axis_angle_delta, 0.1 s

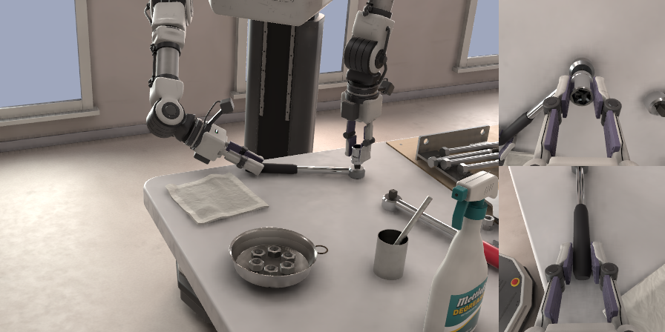R 576 181 21, -32 83 -46, 93 36 -1, 22. L 498 386 62, -6 3 -100, 40 91 0, 26. Camera 1882 668 706, -84 -32 -44, -37 93 4

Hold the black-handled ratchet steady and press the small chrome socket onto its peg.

right position: 0.0 0.0 -0.1; rotation: -0.90 -0.30 -0.32 0.1; gripper: 0.0
left position: -0.3 0.1 -0.2; rotation: -0.52 0.84 -0.12 0.1; gripper: 1.6
